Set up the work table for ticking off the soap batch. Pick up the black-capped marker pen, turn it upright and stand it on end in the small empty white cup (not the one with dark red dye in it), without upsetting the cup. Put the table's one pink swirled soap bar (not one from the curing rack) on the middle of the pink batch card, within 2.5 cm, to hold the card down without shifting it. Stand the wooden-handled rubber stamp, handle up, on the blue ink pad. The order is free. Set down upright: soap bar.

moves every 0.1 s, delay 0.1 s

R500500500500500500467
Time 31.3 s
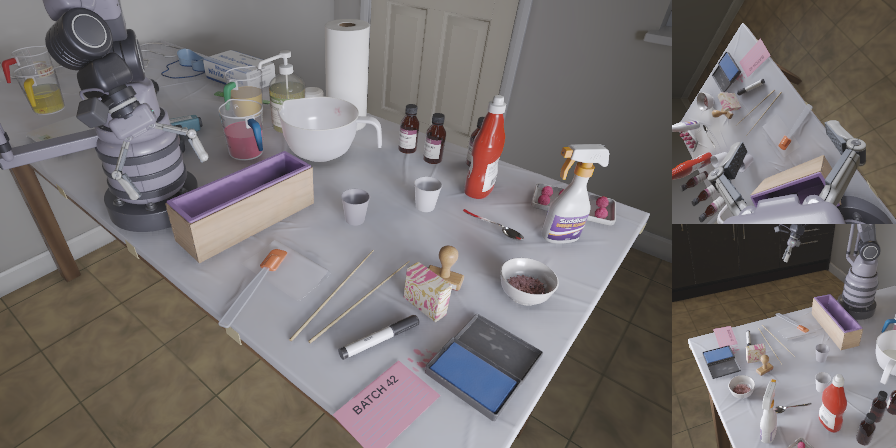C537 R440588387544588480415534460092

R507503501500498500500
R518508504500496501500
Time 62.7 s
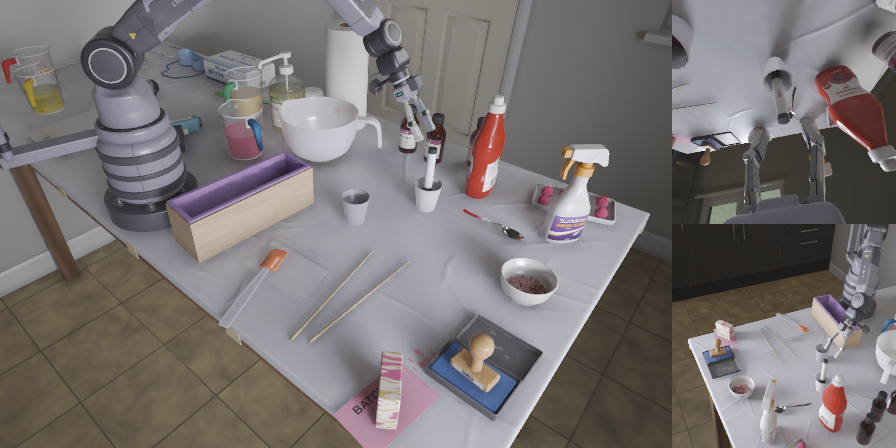C537 R543612475546584471556499583044

hold
hold
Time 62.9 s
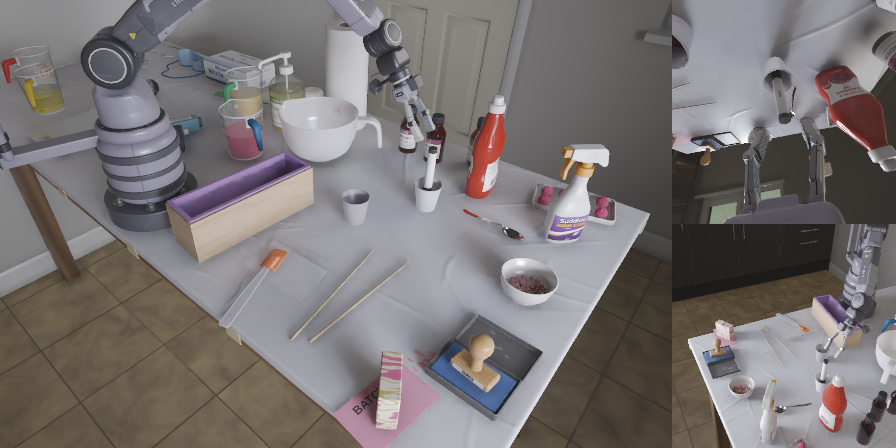C537 R543612475546584471556499583044

hold
hold
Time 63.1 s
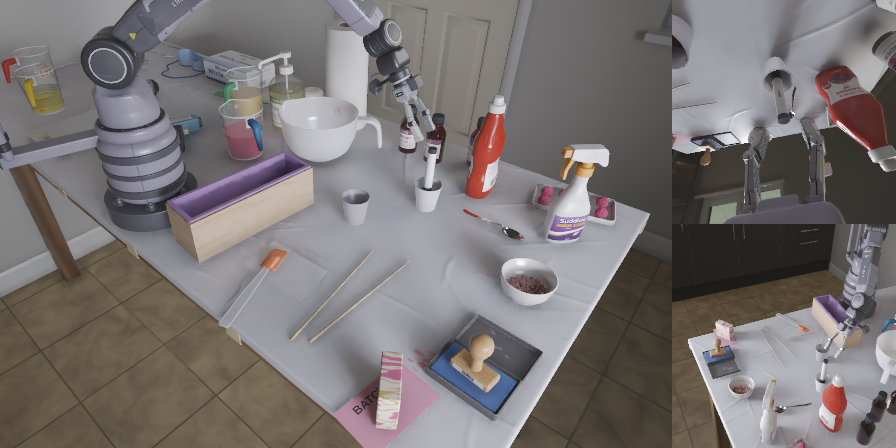C537 R543612475546584471556499583044

hold
hold
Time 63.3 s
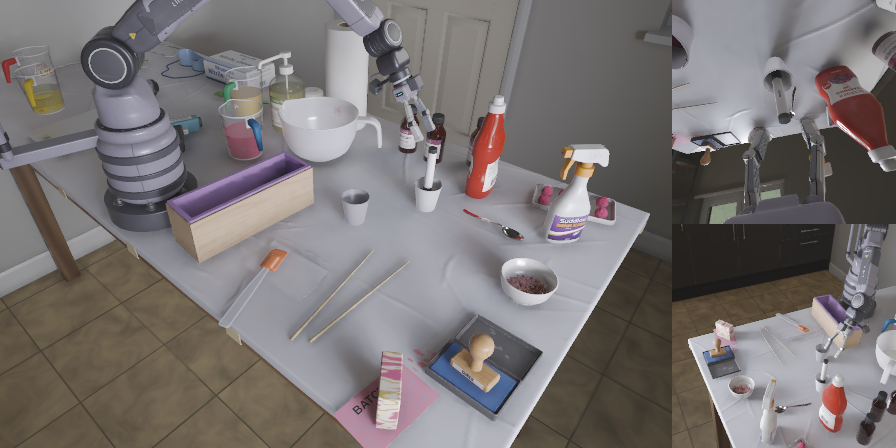C537 R543612475546584471556499583044

hold
hold
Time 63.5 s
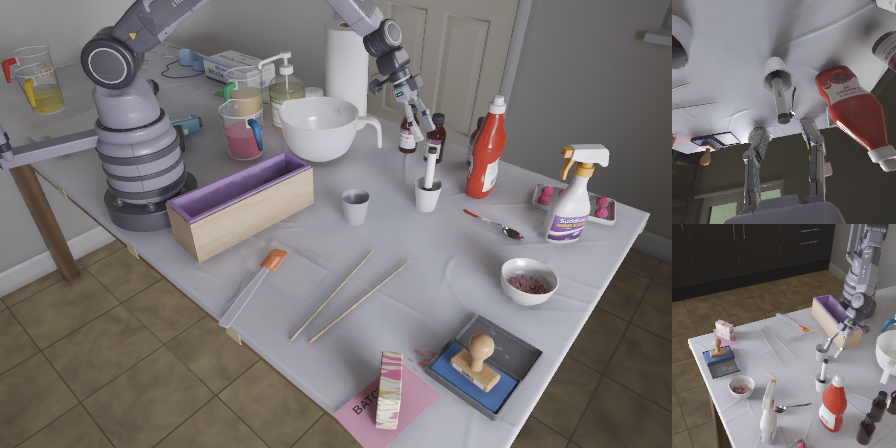C537 R543612475546584471556499583044

hold
hold
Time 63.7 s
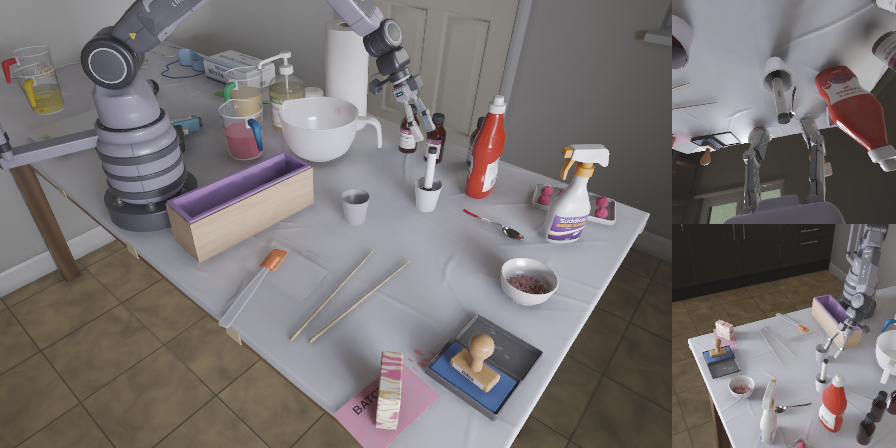C537 R543612475546584471556499583044

hold
hold
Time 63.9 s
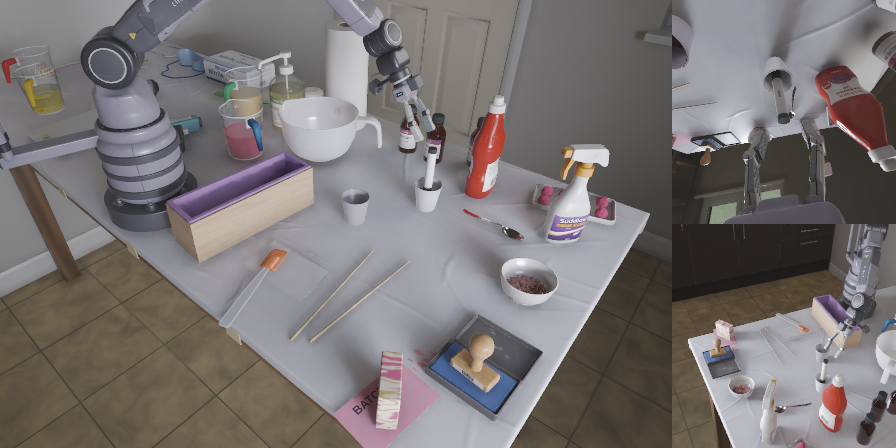C537 R543612475546584471556499583044

hold
hold
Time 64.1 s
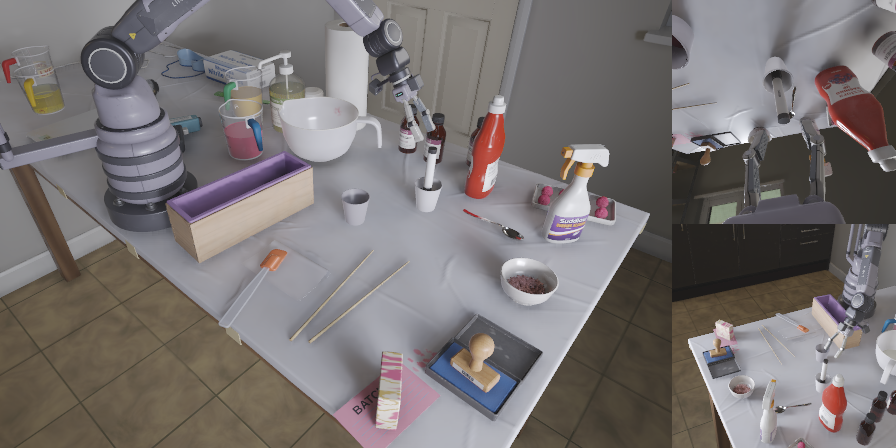C537 R543612475546584471556499583044

done
